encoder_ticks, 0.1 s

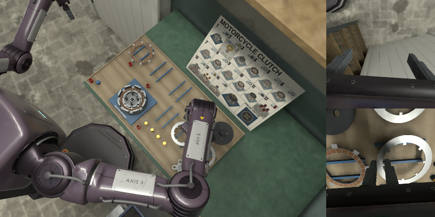R joints 94 66 -123 92 -60 1 36, 450 -403 50, 1 1 -100, -98 18 -1, 15. L joints 25 12 8 86 18 -113 -59, 545 369 127, 0 1 -100, 50 87 1, 110. Torso joints 834. Base. Camera 221 -412 1056, 21 15 -97, 60 -80 1
3123,2797,648,3096,1362,2057,2459,15,2335,2184,2136,3023,2255,759,1377,110,834,0,0,2048

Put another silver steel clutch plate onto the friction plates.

3159,2778,653,3165,1324,2044,2540,0,2335,2183,2136,3020,2255,762,1377,110,835,0,0,2048
